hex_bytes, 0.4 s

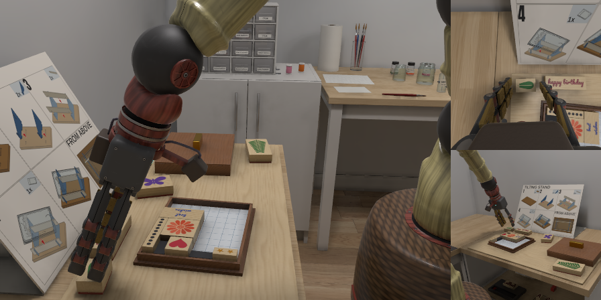R -171 351 535, -38 93 1, 1 -1 100, 65. Camera 1216, 0 36 93, 100 -1 0

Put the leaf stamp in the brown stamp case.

7EC7FE81E7ED7F1815814
